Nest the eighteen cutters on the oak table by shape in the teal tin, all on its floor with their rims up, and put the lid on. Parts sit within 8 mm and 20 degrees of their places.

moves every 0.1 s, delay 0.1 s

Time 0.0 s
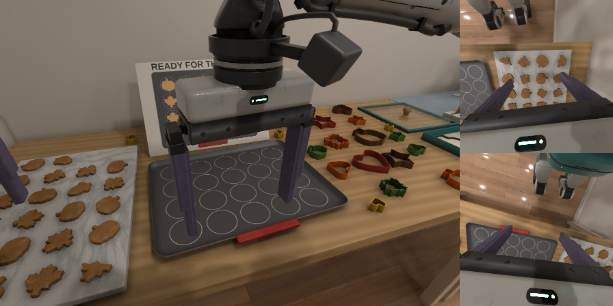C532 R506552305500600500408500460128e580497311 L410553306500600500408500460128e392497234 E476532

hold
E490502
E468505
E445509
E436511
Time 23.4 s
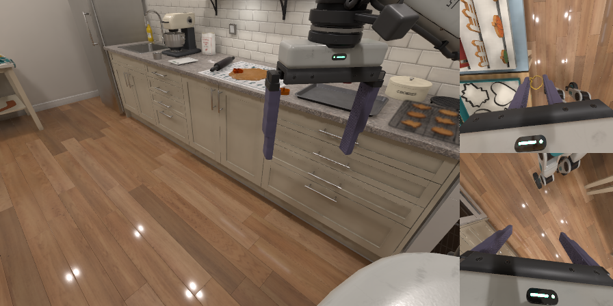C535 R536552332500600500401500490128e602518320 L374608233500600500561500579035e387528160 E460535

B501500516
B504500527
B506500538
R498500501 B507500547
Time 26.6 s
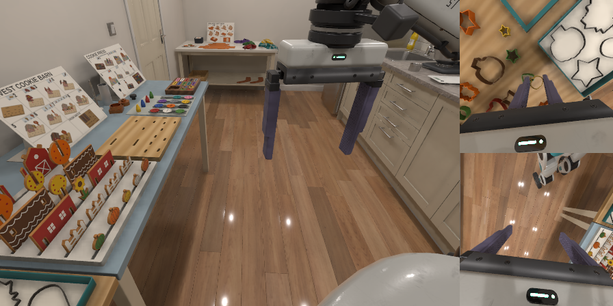C534 R536551332500600500401500490128e602518320 L374608237497600502563500578035e386528161 E460534

L500500551512511513500
L501500556514512514500
L501501554515512513500
L501505546514511510500e497502516
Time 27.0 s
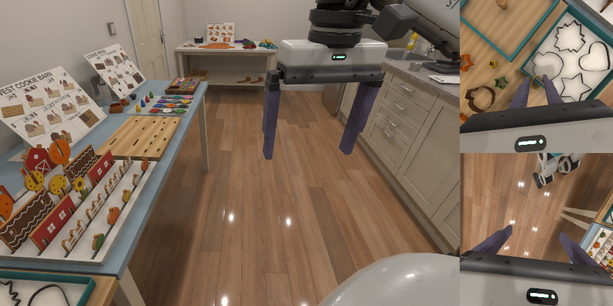C534 R536551332500600500401500490128e602518320 L375608259480595522575501566035e384527170 E460534

L501513531509507506500e497503512
L500520516505504503500e498507510
L500518506
L500511501501500501500
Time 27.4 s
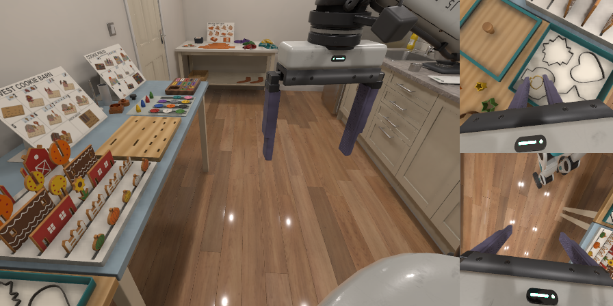C534 R536552332500600500401500490128e602518320 L375615271475590535581500559035e383528177 E460534

L499504500
L500502499
hold
hold
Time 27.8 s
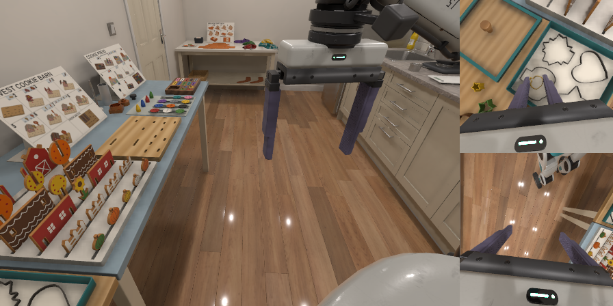C534 R536551332500600500401500490128e602518320 L375617271474590535581500559035e382530178 E460534

hold
L500501501500501500500
L499502501500502500500
L500505500
L500507500
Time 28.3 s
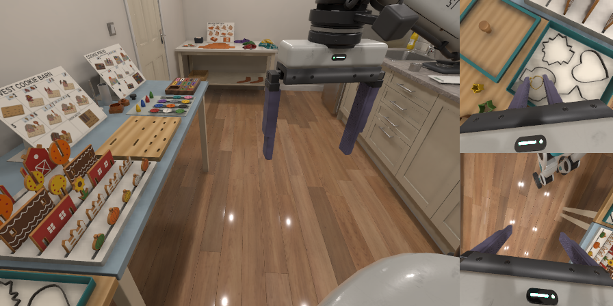C534 R536551332500600500401500490128e602518320 L375617271475590536582500558035e382530178 E460534

L500509500
L500510500
L500511500
L500510500
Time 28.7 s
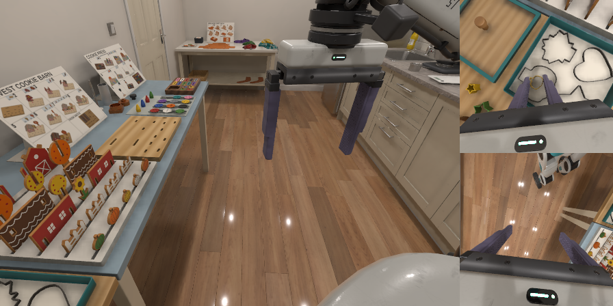C534 R536551332500600500401500490128e602518320 L375622271475590536582500558035e382532178 E460534

L500507500
L500505500
hold
hold
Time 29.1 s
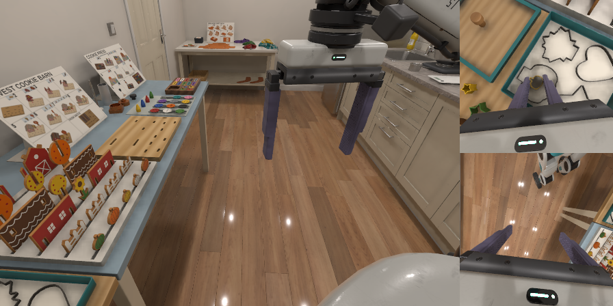C534 R536551332500600500401500490128e602518320 L375625271475590536582500558035e382533179 E460534

E502500
E515501
E539502
E571505
E602507
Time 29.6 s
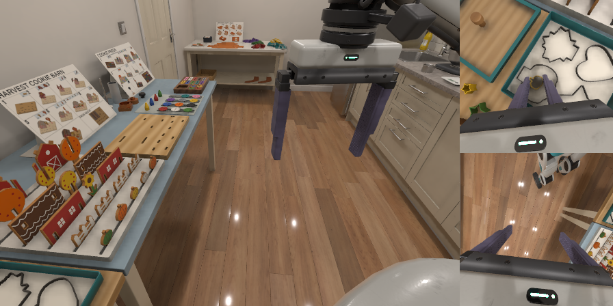C535 R542551330500600500400500496128e607518314 L378625279477590537585500553035e379533187 E463535

E627509
E644510
E653511
E652511
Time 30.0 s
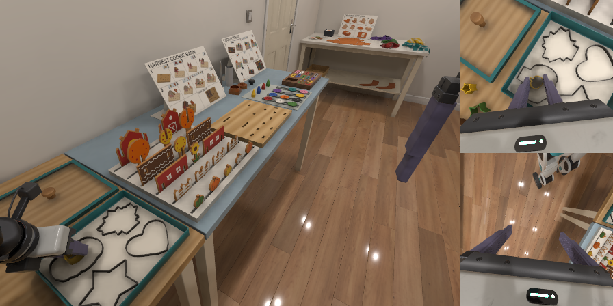C537 R586551299500600500411500545128e635517253 L418624333498590544600500505035e374532252 E492537

E641510
E620508
E592506
E558504
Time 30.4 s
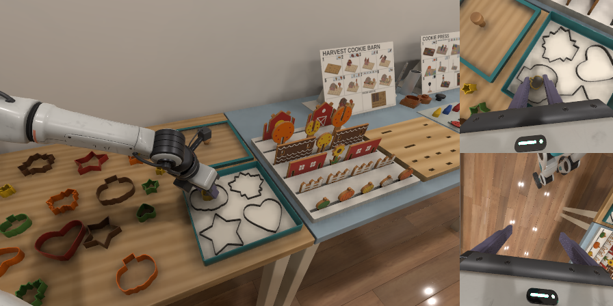C539 R611550236500600500454500589128e624516170 L496623364524590536583500445035e413531324 E529539

hold
hold
hold
hold
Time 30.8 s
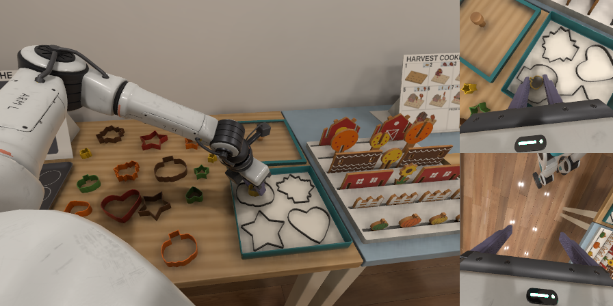C540 R610549215500600500473500596128e610516148 L522623363531590531571500429035e433531340 E540540

hold
hold
L500500500500500500538
hold
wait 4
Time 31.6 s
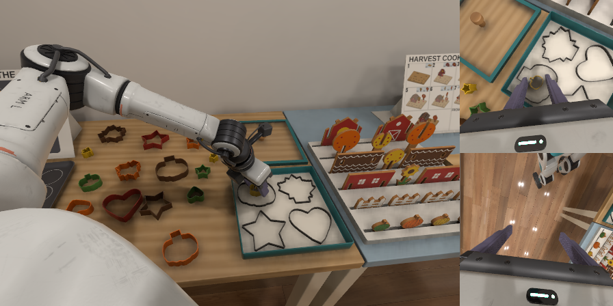C540 R610549214500600500473500596128e609516147 L523623363531590531570500429059e433531340 E540540

hold
L500497500
L500492500
L500483500
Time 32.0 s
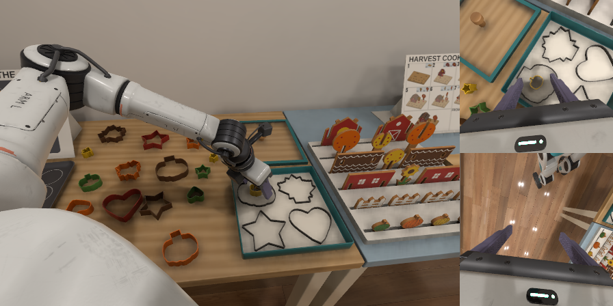C540 R610549214500600500473500596128e609516147 L523622363531590531570500429073e433531340 E540540

L498474500499500500500e493488497
L486475501498498501500
L472484502497496501500
L456493503495494501500
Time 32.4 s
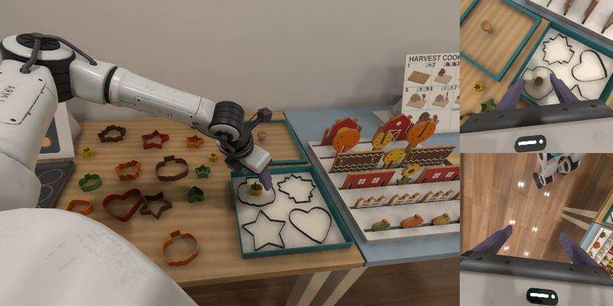C540 R610549214500600500473500596128e609516147 L520612363530590530571500430073e429527339 E540540

L442498504493493502500
L435500504493492503500
L434500505493492503500
L433501504493492503500
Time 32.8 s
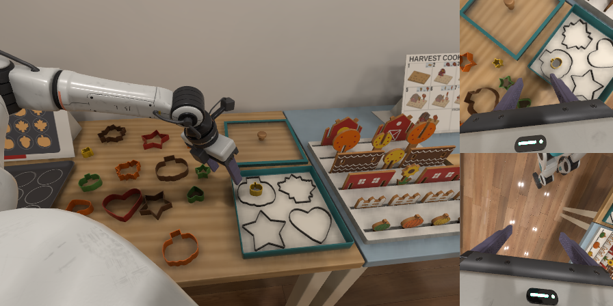C540 R610549214500600500473500596128e609516147 L497610364525594525578495438073e409530329 E540540

L433501505493491504500
L433501505493491504500
L433501505493491504500
L433500504493491505500e481516471
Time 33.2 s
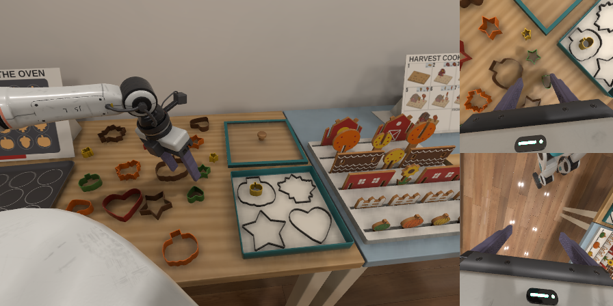C540 R610549214500600500473500596128e609516147 L467611366519597518586493449073e392537313 E540540

L433500505494491505500e485515474
L433501505494491505500
L432501505494491505500
L433500505494490505500
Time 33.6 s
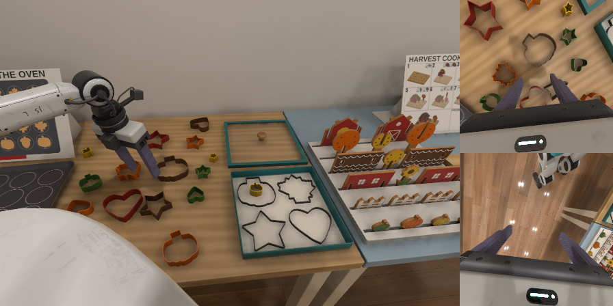C540 R610550214500600500473500596128e609516147 L438611368511599510592493462073e385543301 E540540

L433500505495490506500e496503491
L436500505495492506500e498502495
L442500505495492505500e500499500
L457500504497494504500e501499503
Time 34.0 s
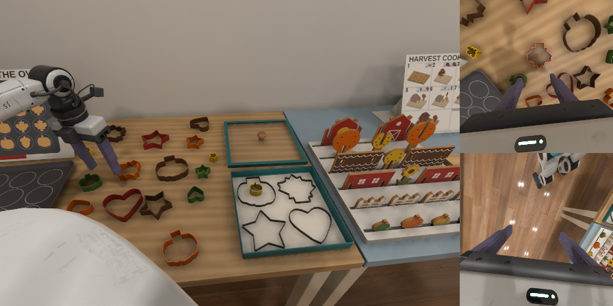C540 R610549214500600500473500596128e609516147 L409611370504600503597496475073e383544297 E540540

L475501503499497503500e501499503
L489506502500498503500
L497513501
L499515501500500501500
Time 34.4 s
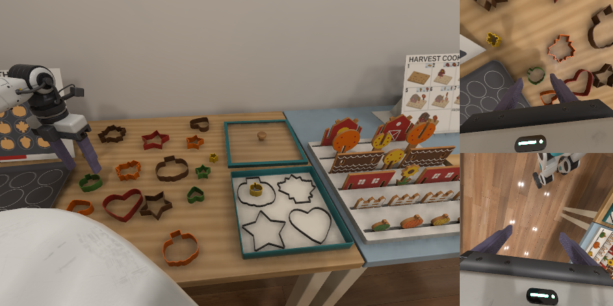C540 R610550214500600500473500596128e609516147 L396612371501600500598499481073e383544297 E540540

L500512501
L500507500
L500502500
hold
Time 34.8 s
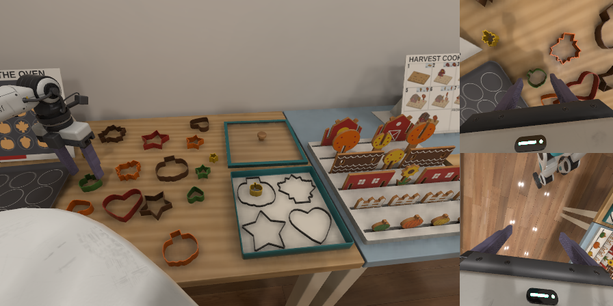C540 R610550214500600500473500596128e609516147 L396617371500600499598500481073e383544298 E540540

hold
L501504499
L501508497
L500511498
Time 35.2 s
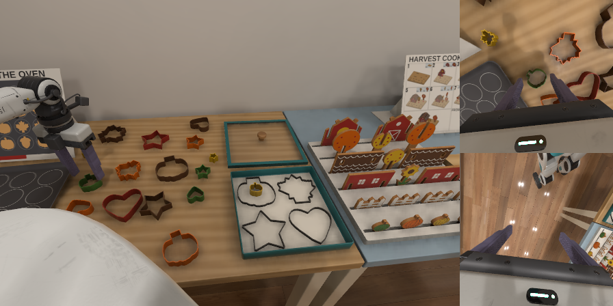C540 R610550214500600500473500596128e609516147 L396619371500600500598500481073e383544298 E540540

L500513499
L500512500
L500510500
L500506500
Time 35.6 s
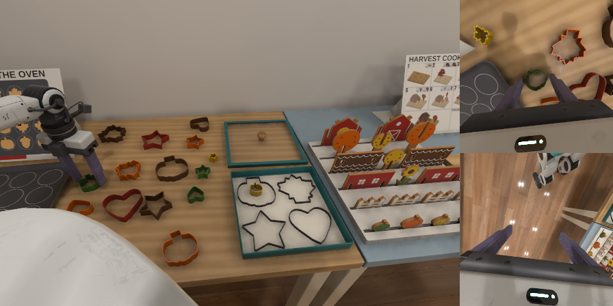C540 R610550214500600500473500596128e609516147 L396624370500600499598500481073e383543298 E540540

L500503500
hold
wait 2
L500500500501500500478
hold
